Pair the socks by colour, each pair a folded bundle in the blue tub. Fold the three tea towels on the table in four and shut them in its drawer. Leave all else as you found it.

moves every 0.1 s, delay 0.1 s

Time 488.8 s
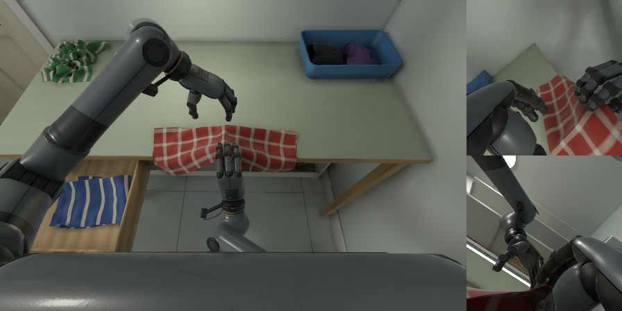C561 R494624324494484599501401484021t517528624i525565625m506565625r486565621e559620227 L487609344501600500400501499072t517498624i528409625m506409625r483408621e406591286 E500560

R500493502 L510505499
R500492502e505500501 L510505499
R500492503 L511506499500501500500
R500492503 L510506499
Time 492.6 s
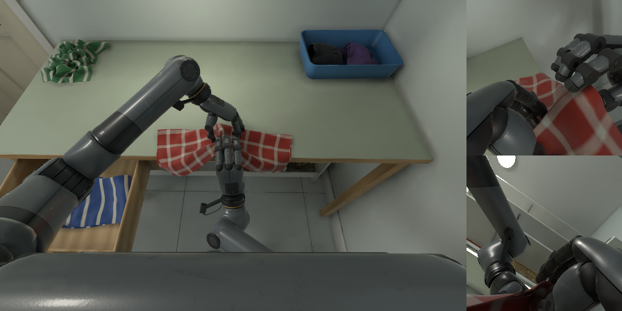C561 R494619326494484599501401484020t517528624i525565625m506565625r486565621e560620227 L493632341500595469400500500043t517484624i526424625m506425625r485424621e416596288 E500560

Lt500496500i499506500m500505500r500506500
Rt499500500 Lt500495500i499506500m500505500r501506500
Lt500495500i499506500m500505500r501506500
Lt500495500i499506500m500505500r501506500
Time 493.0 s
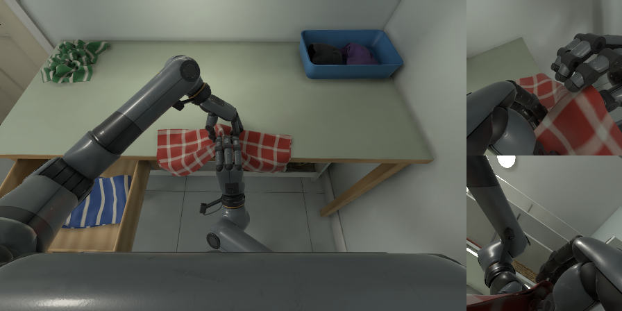C561 R494619326494484599501401484021t517528624i525565625m506565625r486565621e560620227 L493632341500595469400500500032t517479624i525431625m506431625r485431621e416596288 E500560

Lt500495500i499507500m500505500r501506500
Lt500494500i499507500m500505500r501506500
Lt500494500i499507500m500505500r501506500
Lt500494499i499507499m500505500r501506500
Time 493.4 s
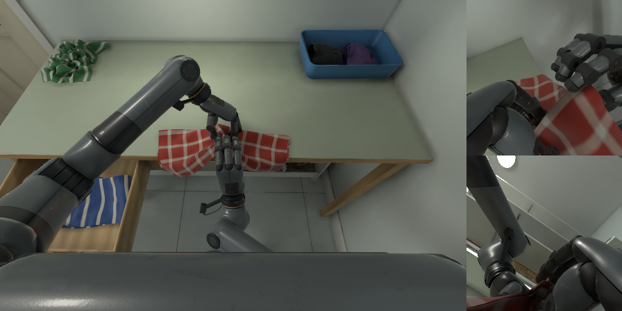C561 R494619326494484599501401484021t516528624i525565625m506565625r486565621e560620227 L493632341500595469400500500019t517473624i525439625m506437625r486439621e416596288 E500560

Lt500494499i499507499m500505500r501506500
Lt500494500i499507500m500505500r501506499
Lm500505500r501506499
Lt500496500i499507499m500505500r501506500
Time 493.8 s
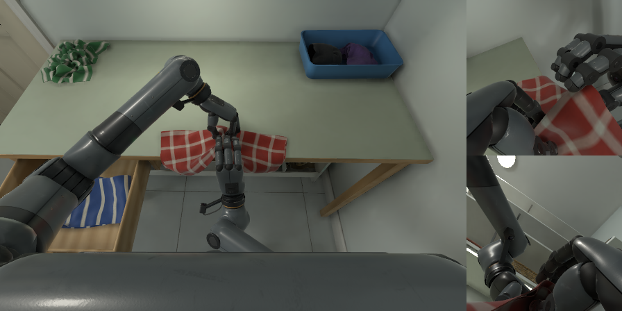C561 R494619326494484599501401484021t516528624i525565625m506565625r486565621e560620227 L493632341500595469400500500005t517466624i524447626m506444625r487447621e416596288 E500560

Lt500494500m500505500
Lt500493500m500505500r500504500
Rt501501500 Lt500496500m500506500
Lt501488496i499507497m500504498
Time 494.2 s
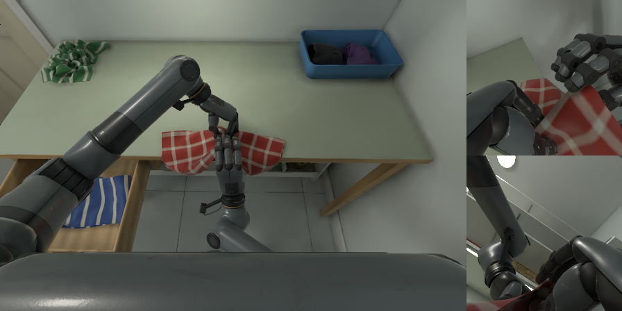C561 R494619326494484599501401484021t517528624i525565625m506565625r486565621e560620227 L493632341500595469400500500001t517466625i524448625m506448626r487452621e416596288 E500560

Lt502476491i499515494m500508496
Lt504466485i498520491m500510494
Rt500501500
hold
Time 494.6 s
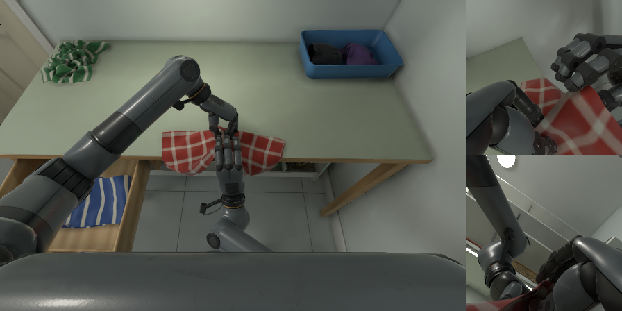C561 R494619326494484599501401484021t517528624i525565625m506565625r486565621e560620227 L493632341500595469400500500000t517465625i524449625m506449625r487453621e416596288 E500560

hold
hold
hold
hold
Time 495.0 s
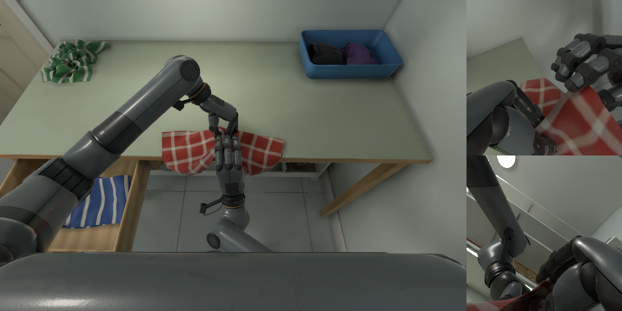C561 R494619326494484599501401484020t517528624i525565625m506565625r486565621e560620227 L493632341500595469400500500000t517465625i524449625m506449625r487453621e416596288 E500560

Rt499501499
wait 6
Rt500500501
hold
hold
hold
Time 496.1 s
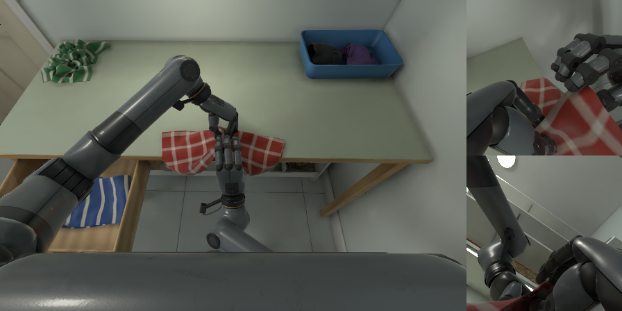C561 R494619326494484599501401484021t517528624i525565625m506565625r486565621e560620227 L493632341500595469400500500000t517465625i524449625m506449625r487453621e416596288 E500560

hold
hold
hold
Rt501500499
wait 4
R500500496
R500500492
R500501485 L500499501
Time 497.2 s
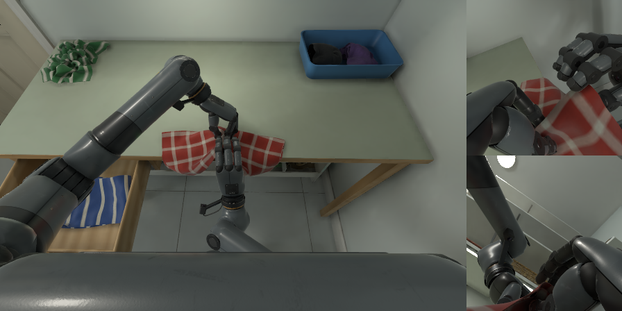C561 R494619324493484599501401484021t517527623i525565625m506565625r486565621e561620226 L493632341500595469400500500000t517465625i524449625m506449625r487453621e416596288 E500560

R500502479 L500497501
R501501477 L500495501
R501501478499499500500 L500494501
R503500479496499499500 L500492501502500500500
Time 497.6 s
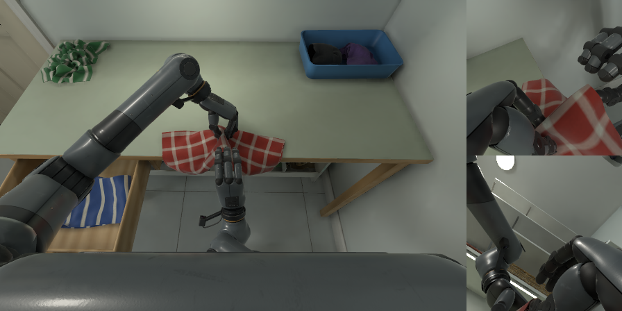C561 R494620315493485599501401485021t517528623i525565625m506565625r486565621e563619220 L493630341500595469400500500000t517465625i524449625m506449625r487453621e416595289 E500560

R507499481493498499500 L500489501504500500500
R517497481489496499500 L500481501506500500500
R528496482486495498500 L499472501508500500500
R536496485485496498500e538473464 L499467501508500500500
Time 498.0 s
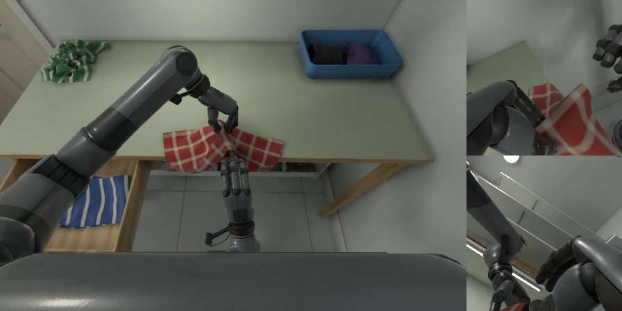C561 R501619307488502599499400502021t517528623i525565625m506565625r486565621e573612206 L493622342500597477400500500000t517465625i524449625m506449625r487453621e414593289 E500560

R539495489484496498500 L500467500507500501500
R537495496484496497500 L499469500506500501500
R535494501484498497500 L499472500505500500500
R535493505484499497500 L499475500504500500500
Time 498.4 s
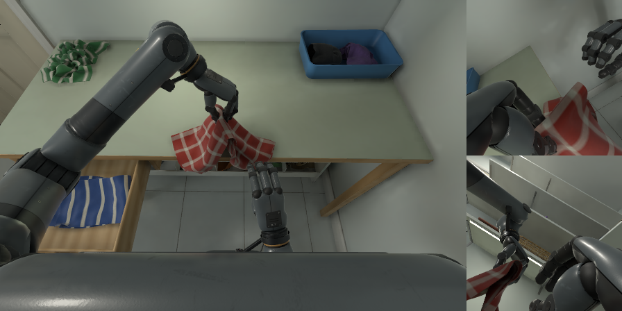C561 R517618304483526595494404526021t517528623i525565625m506565625r486565621e585598192 L492608342500599487400500500000t517465625i524449625m506449625r487453621e411590291 E500560

R535493508485499497500 L499477499503500500500
R529493509487499498500e492478474 L499481499502500500500
R522492508490499498500e456486464 L499485499502500500500
R521493508491500498500e432492464 L499487499
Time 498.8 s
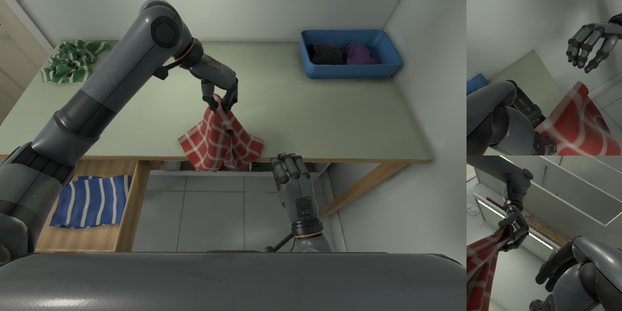C561 R529615307482545587490411544021t517528623i525565625m506565625r486565621e579589179 L492600342500600491400500499000t517465625i524449625m506449625r487453621e410587292 E500560

R524496509489500497500e436497478 L498485498502500500500
R528495512487500497500e458503494 L498482499502500500500
R531495515485500497500e488509505 L499481500502500500500
R532494517484499497500e524513515 L499480499502500500500
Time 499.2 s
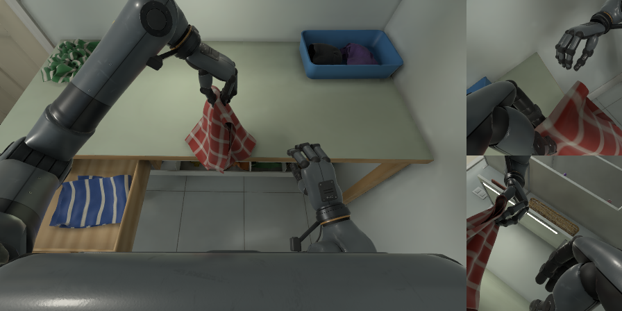C561 R542614312484562577486422561021t517528623i525565625m506565625r486565621e562590175 L492592342500600494400500499000t517465625i524449625m506449625r487453621e410585294 E500560

R530493518484499497500e562509526 L498479498502500499500
R527493519486498496500e588496537 L495480497502500499500
R524492522488497496500e596478548 L492482496502500499500
R522492526487497497500e590462557 L489482495501500498500
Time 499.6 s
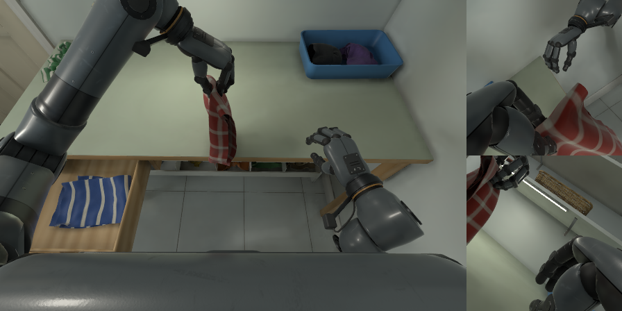C561 R553612320485578560479438575021t517528623i525565625m506565625r486565621e597588191 L489584341501600498400501499000t517465625i524449625m506449625r487453621e408583294 E500560

R522492529486497496500e574451562 L485482494
R521492532486496495500e559441565 L482481493500500498500
R520492535485496495500 L479480492501500498500
R516492530488497496500 L483484492
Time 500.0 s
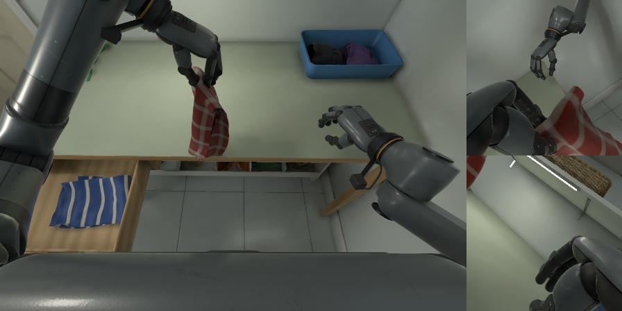C561 R563609333487590541471457586021t517528623i525565625m506565625r486565621e624562219 L482575337505600499400505499000t517465625i524449625m506449625r487453621e403581292 E500560

R511494520492498497500 L488489495500500499500
R506497509496499498500 L494494496
L498498498
hold
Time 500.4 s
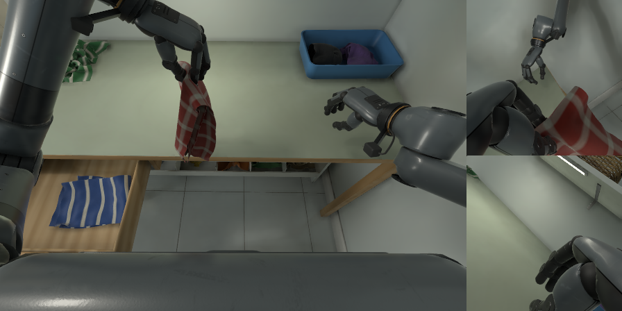C561 R567607339488593534468465588021t517528623i525565625m506565625r486565621e627550228 L479573336506600500400506499000t516465625i524449625m506449625r487453621e402580291 E500560

R500500500
hold
hold
hold
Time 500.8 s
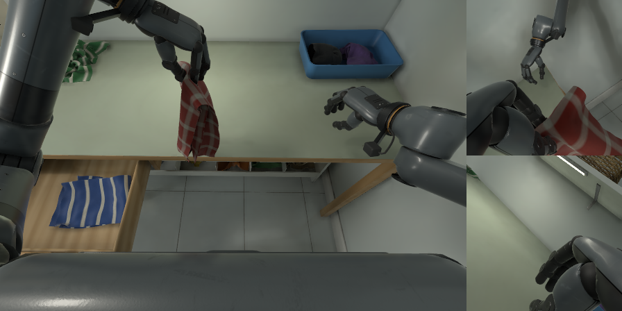C561 R566607339489593534468464588021t517528623i525565625m506565625r486565621e627550228 L479573336505600499400505499000t517465625i524449625m506449625r487453621e402580291 E500560

hold
hold
L500500500501500500500
hold
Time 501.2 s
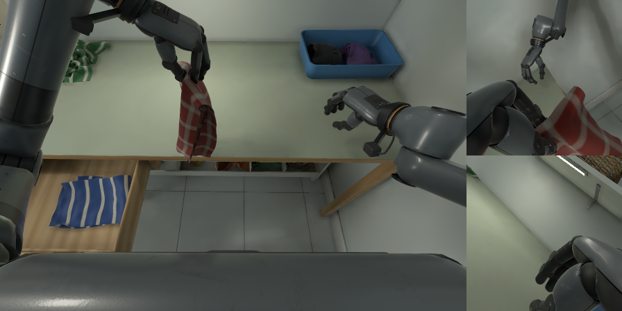C561 R566607339489593534468464588021t517528623i525565625m506565625r486565621e627550228 L479573336505600500400505499000t517465625i524449625m506449625r487453621e402580291 E500560

hold
hold
hold
hold
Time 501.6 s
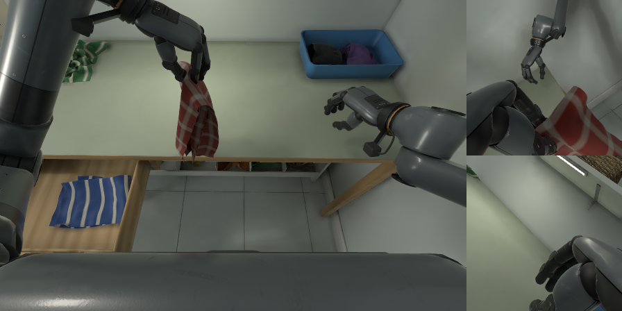C561 R566607339489593534468464588021t517528623i525565625m506565625r486565621e627550228 L479573336505600500400505499000t517465625i524449625m506449625r487453621e402580291 E500560

hold
hold
hold
hold
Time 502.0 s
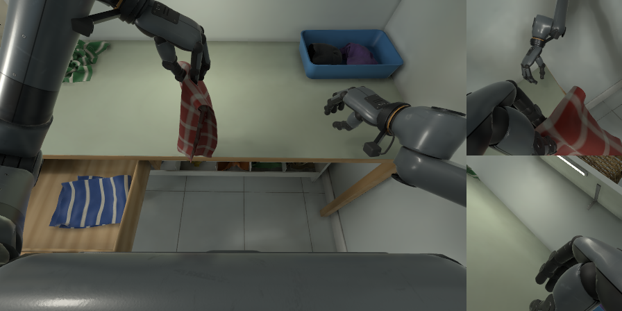C561 R566607339489593534468464588021t517528623i525565625m506565625r486565621e627550228 L479573336505600500400505499000t517465625i524449625m506449625r487453621e402580291 E500560

L496499495
L490500489500500499500
L482501480500500498500
L475503472500500498500
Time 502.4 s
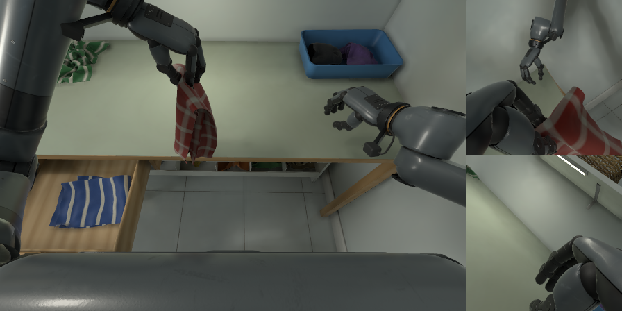C561 R566608339488593534468464588021t517528623i525565625m506565625r486565621e627550228 L473573330507600501400507499000t517465625i524449625m506449625r487453621e398582286 E500560

L472505470499500497500
L472508471499500497500e480510461
L474509474499500498500e479504460
L475510477499501498500e484505462
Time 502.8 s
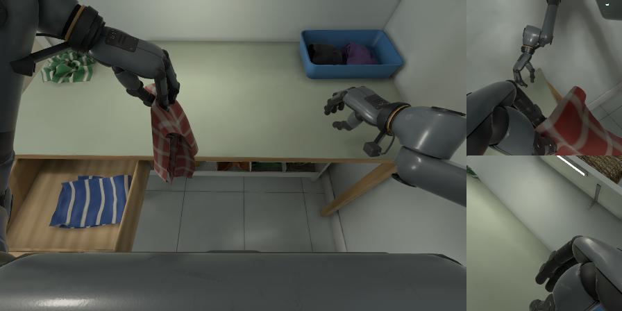C561 R566608339488593534468464588021t517528623i525565625m506565625r486565621e627551228 L461577318511599500401511499000t516465625i524449625m506449625r487453621e389587269 E500560

L476511481499501497500
L478513484
L480516486500500499500e491501465
L481521488e490498464
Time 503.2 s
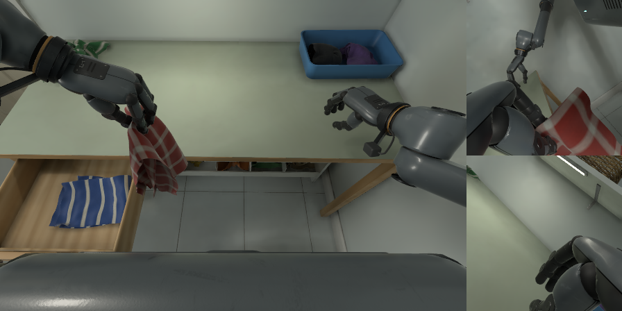C561 R566608339488593534468464588021t517528623i525565625m506565625r486565621e627551228 L453582312514599501401514499000t516465625i524449625m506449625r487453621e386590254 E500560

L482526489e497504466
L484530490499500500500e503509468
L485533492
L484534493
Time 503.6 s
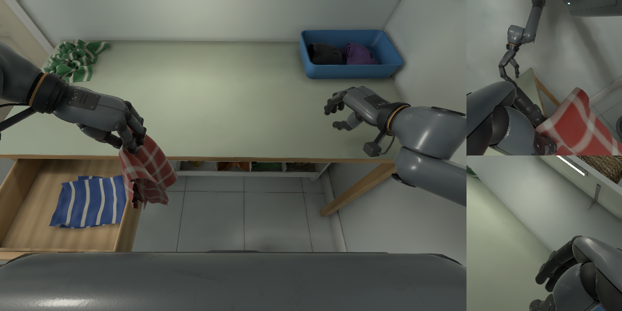C561 R566608339488593534468464588021t517528623i525565625m506565625r486565621e627550228 L446595308514599500401514499000t516465625i524449625m506449625r487453621e386593239 E500560

L483531494
L482528496
L479523498
L476518499500500501500
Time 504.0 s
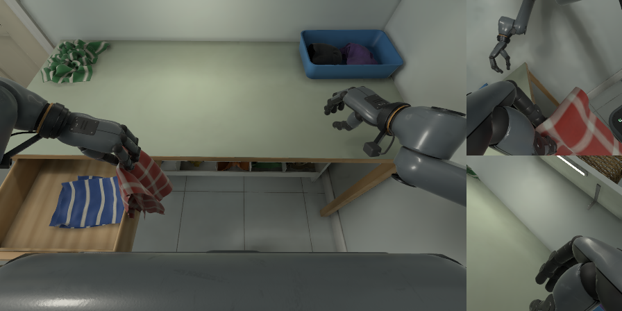C561 R566607339488593534468464588021t517528623i525565625m506565625r486565621e627550228 L437607306514599500401514499000t516465625i524449625m506449625r487453621e388595229 E500560

L473515499500500502500
L471513499
L470512499500500502500e496493492
L470512499e490484492
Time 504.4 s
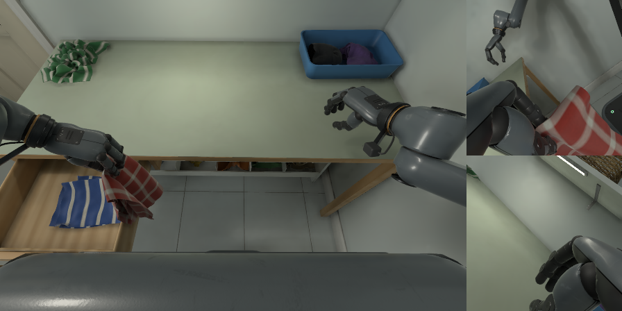C561 R566607339488593534468464588021t517528623i525565625m506565625r486565621e627550228 L425613306512599500401512499000t516465625i524449625m506449625r487453621e388593225 E500560

L471512499500500502500e491485493
L471512500500500502500
L471511500500500502500
L472511500500500502500
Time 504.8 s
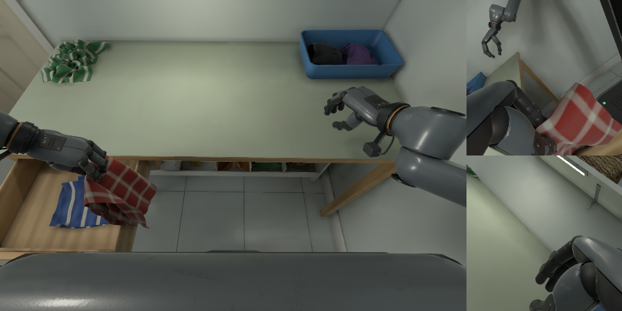C561 R566608339488593534468464588021t517528623i525565625m506565625r486565621e627551228 L412619305510600500400510499000t516465625i524449625m506449625r487453621e385589223 E500560

L473511499500500502500
L472511499500500502500e493489499
L472510499500500502500e489482499
L473510500500500503500e491486501
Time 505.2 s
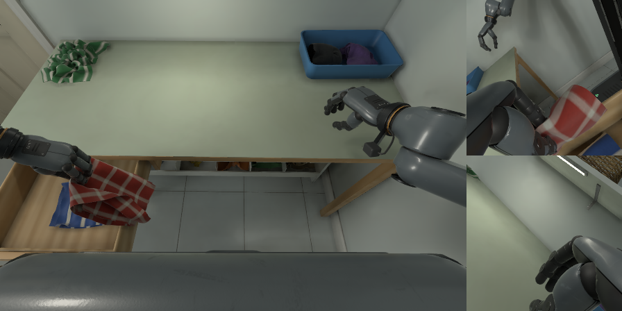C561 R566608339488593534468464588021t517528623i525565625m506565625r486565621e627551228 L400623305507600500400507500000t516465625i524449625m506449625r487453621e383585222 E500560

L474511500
L475511500500500502500
L475511500500500502500
L475512500500500502500
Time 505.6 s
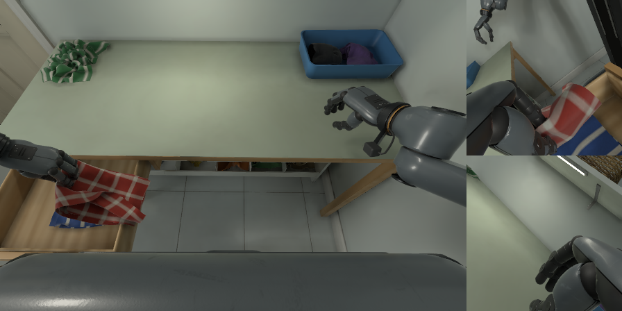C561 R566607339488593534468464588021t517528623i525565625m506565625r486565621e627550228 L388628305505600500400505500000t516465625i524449625m506449625r487453621e381583224 E500560

L476512500500500502500
L476512500500500503500
L476512500
L478512500500500502500
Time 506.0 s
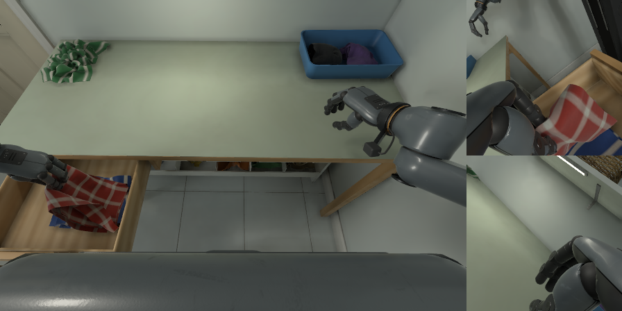C561 R566607339488593534468464588021t517528623i525565625m506565625r486565621e627550228 L378634305502600500400502499000t516465625i524449625m506449625r487453621e381583227 E500560

L483509500500500502500
L490505500
L496502500
hold
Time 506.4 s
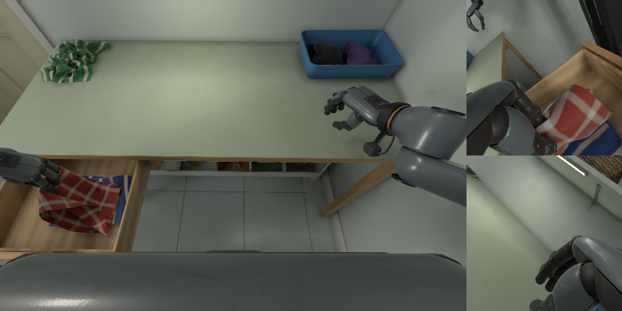C561 R566607339489593534468464588021t517528623i525565625m506565625r486565621e627550228 L372636305500600500400500499000t516465625i524449625m506449625r487453621e380583228 E500560

hold
hold
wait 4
L497501500
L493503500
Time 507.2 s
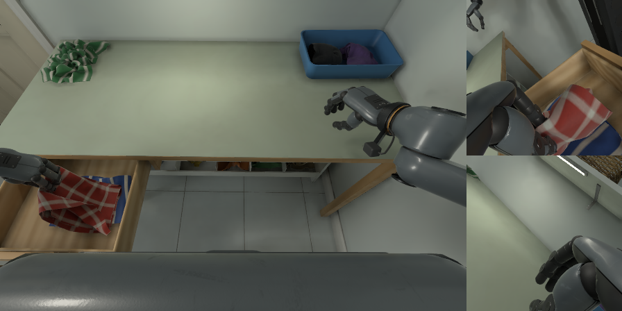C561 R566607339489593534468464588021t517528623i525565625m506565625r486565621e627550228 L372637305500600500400500499000t516465625i524449625m506449625r487453621e380583229 E500560

L487506500
L482509501
L480511501
L481512501
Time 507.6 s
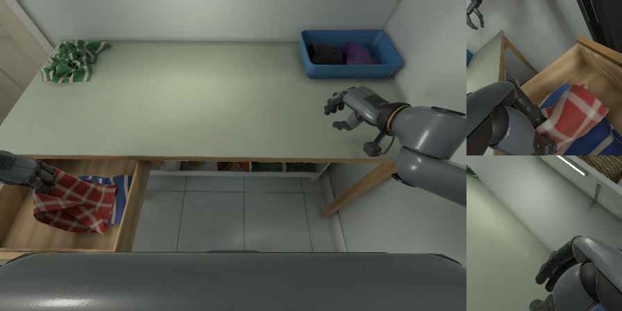C561 R566607339489593534468464588021t517528623i525565625m506565625r486565621e627550228 L364641306500600500400500499000t516465625i524449625m506449625r487453621e380583232 E500560

L481512501
L482512500
L482513500
L483514500
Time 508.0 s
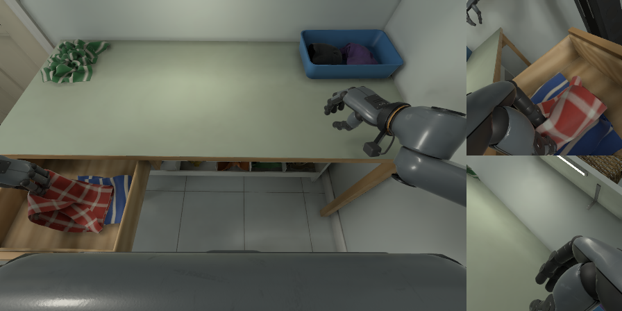C561 R566607339489593534468464588021t517528623i525565625m506565625r486565621e627550228 L357646306501600500400501499000t516465625i524449625m506449625r487453621e380583238 E500560

L484514501
L484515501
L484516501
L485517500
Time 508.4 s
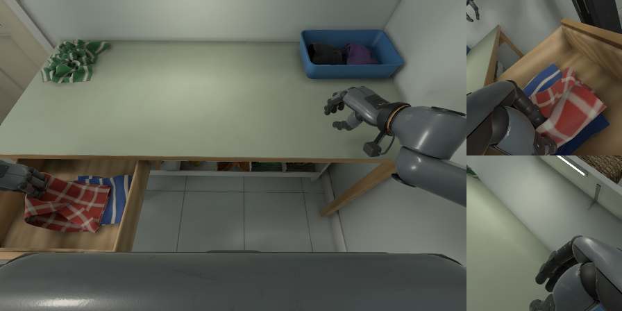C561 R566607339489593534468464588021t517528623i525565625m506565625r486565621e627550228 L350653306501600500400501499000t516465625i524449625m506449625r487453621e381584247 E500560

L486517501
L486517501
L490513501
L494507500
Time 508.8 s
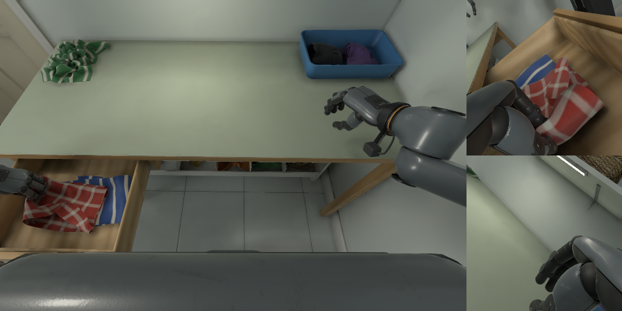C561 R567607339489593534468464588021t517528623i525565625m506565625r486565621e627550228 L344660306501600500400501499000t516465625i524449625m506449625r487453621e383583258 E500560

L497503499
R500500499
L500500500
hold
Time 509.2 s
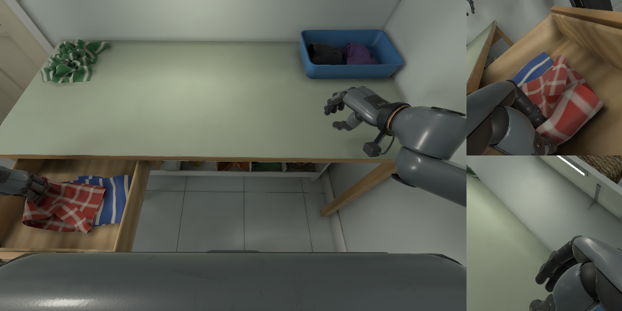C561 R566608339489593534468464588021t517528623i525565625m506565625r486565621e627551228 L344661306500600500400500499000t516465625i524449625m506449625r487453621e383583259 E500560

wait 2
L499501500
L498504500
L497508501
L497510501
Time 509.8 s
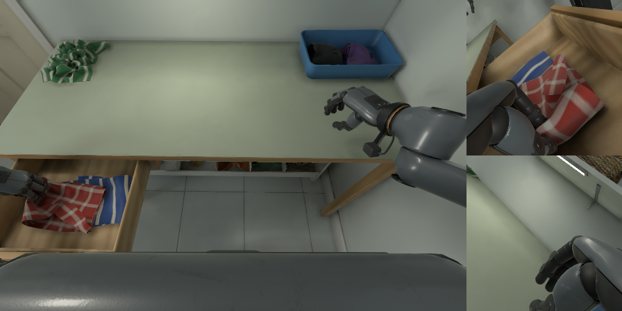C561 R566607339489593534468464588021t517528623i525565625m506565625r486565621e627551228 L343662306500600500400500499000t516465625i524449625m506449625r487453621e384583264 E500560

L500509501e508489535
L499503500e510485535
Le506489521
L498498499500500501500
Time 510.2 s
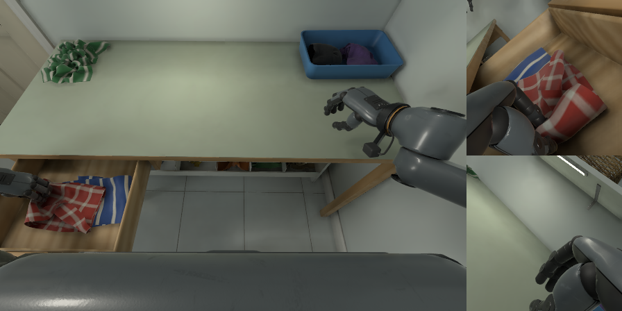C561 R566608339489593534468464588021t517528623i525565625m506565625r486565621e627551228 L343665306501600500400501499000t516465625i524449625m506449625r487453621e388578276 E500560

hold
hold
hold
Lt504468486i498519491m500509495r500499500
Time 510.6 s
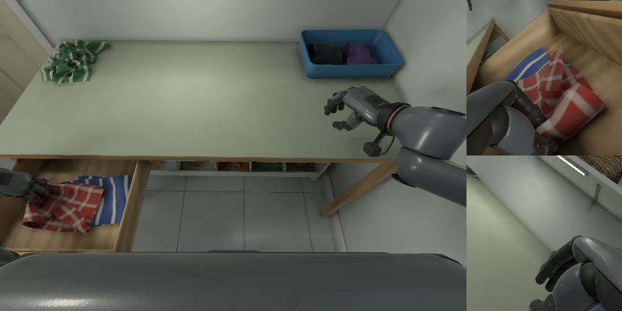C561 R566607339489593534468464588021t517528623i525565625m506565625r486565621e627550228 L342664306500600500400500499000t516465625i524449625m506449625r487453621e388577278 E500560

Lt502481492i500506497m500501497r499492501
Lt501501498i501491500m500488499r499485501
Lt500513499i502483499m500483499r498481501
Lt500516500i502482499r499488500
Lm500490500r499493499
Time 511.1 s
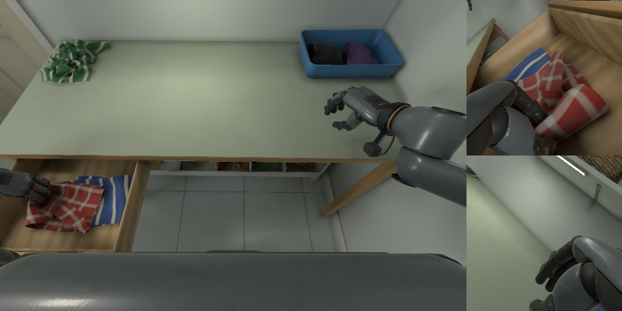C561 R566607339489593534468464588021t517528623i525565625m506565625r486565621e627550228 L342664306500600500400500499016t517469623i525437625m506436624r486436622e388577278 E500560

Lt500505500i500495500r499495499
hold
Lt500499500
hold
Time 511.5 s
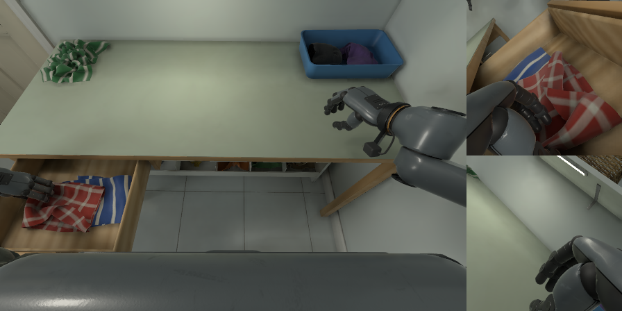C561 R566607339489593534468464588021t517528623i525565625m506565625r486565621e627550228 L342664306500600500400500499032t517478623i526429625m506429624r485430621e388577278 E500560

hold
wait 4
L497499500e496503489
L495497500500500501500e492503483
L491491500500500502500e492499485
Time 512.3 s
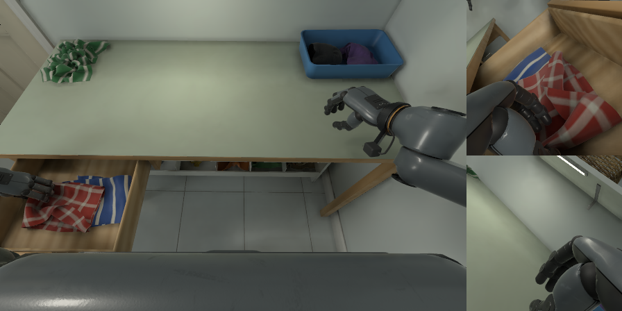C561 R566607339488593534468464588021t517528623i525565625m506565625r486565621e627550228 L341664306500600500400500499032t517477623i526429625m506429624r485430621e386578274 E500560

L488486500500500503500e490497482
L491482499500499503500e484499465
L496479499500497502500e483498457
L499475498500495501500
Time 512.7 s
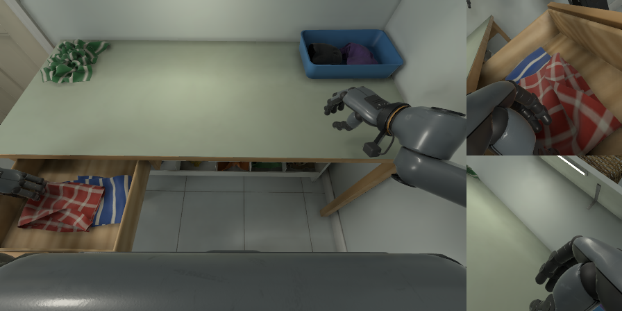C561 R566608339488593534468464588021t517528623i525565625m506565625r486565621e627551228 L337658306495600499400495498032t517477623i526429625m506429624r485430621e380577261 E500560

L500472498500494500500
L500471498500493500500
L501474498501491499500
L502478497501488499500
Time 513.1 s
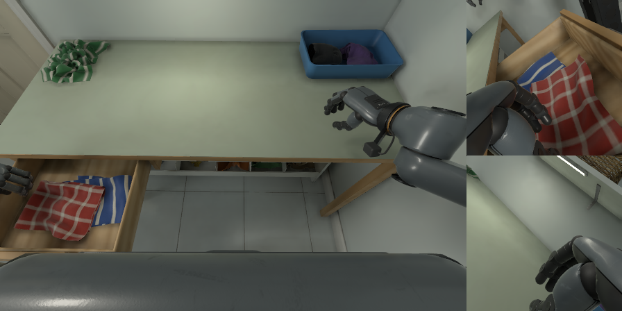C561 R566607339488593534468464588021t517528623i525565625m506565625r486565621e627550228 L337645306494600499401494489032t517477623i526429625m506429624r485430621e376572248 E500560

L504480495501486498500
L507481494501485498500
L510482494500485498500
L512484493500485498500
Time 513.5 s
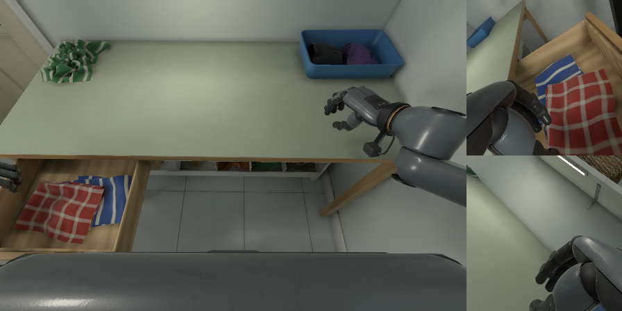C561 R566607339489593534468464588021t517528623i525565625m506565625r486565621e627550228 L340637304496600499405496468032t517477623i526429625m506429624r485430621e374567235 E500560

L515486492501484498500
L517487491501484498500
L518489490501485498500
L514492492501489498500
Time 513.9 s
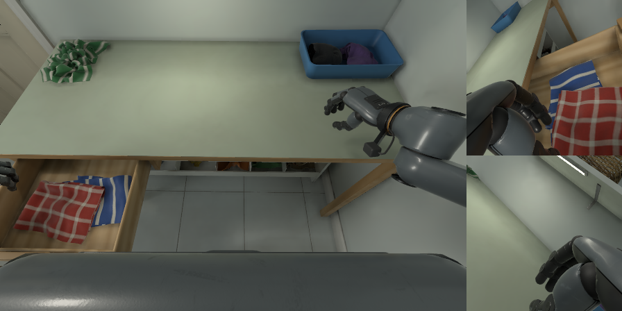C561 R566607339488593534468464588021t517528623i525565625m506565625r486565621e627550228 L347630301499600500415499447032t517477623i526429625m506429624r485430621e375563219 E500560

L509496495500494499500
L504499498
L501500500500499500500
hold
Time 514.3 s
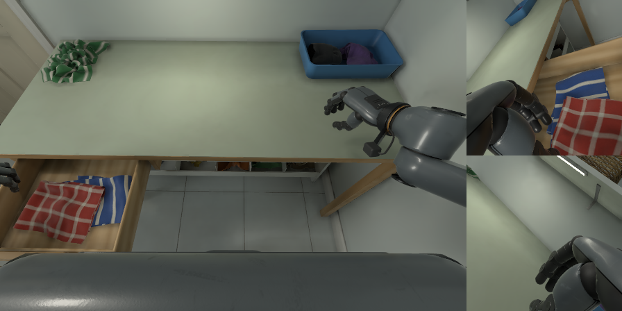C561 R566607339489593534468464588021t517528623i525565625m506565625r486565621e627550228 L350629299500600500420500439032t517477623i526429625m506429624r485430621e376562215 E500560

hold
R500500502t500497501i500503500m500504500r500504500 L502498506500500499500t500502500i500498500m500498500r500497500
R499500506t500492501i501508500m500509500r499509500 L505495515500499499500
R497500512501501500500i501508500 L509491528501498499500r500498500
